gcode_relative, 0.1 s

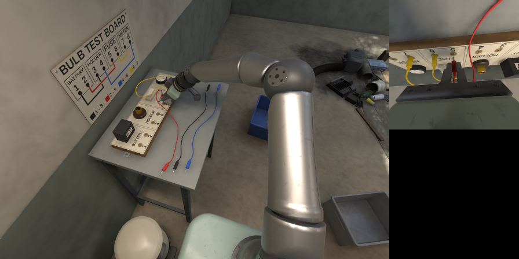R 545 493 894, 0 65 -76, -100 0 0, 11. Camera 2 172 1504, 55 18 -81, 31 -95 0

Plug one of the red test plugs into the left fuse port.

G91 G1 X0.1 Y-0.3 Z-2.6 A0.2 B0.1 C0.0 S0.2
